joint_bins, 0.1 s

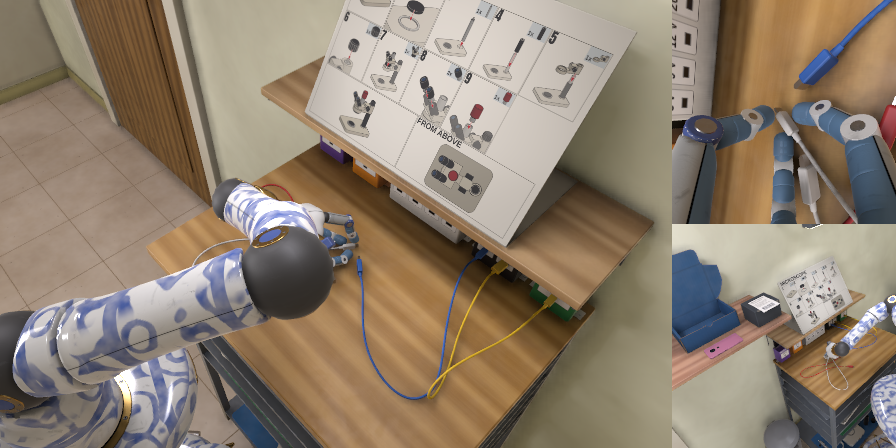R joints 25 68 67 126 50 -79 123, 560 145 878, 73 -13 -67, -66 13 -74, 19, tips 0 -18 146, 17 7 147, -15 8 146. Torso joints 534. Camera 259 -422 1655, 30 60 -75, 90 -44 0

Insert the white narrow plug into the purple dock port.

128 128 128 128 128 128 128 25 128 132 128 124 124 128 132 125 128 128
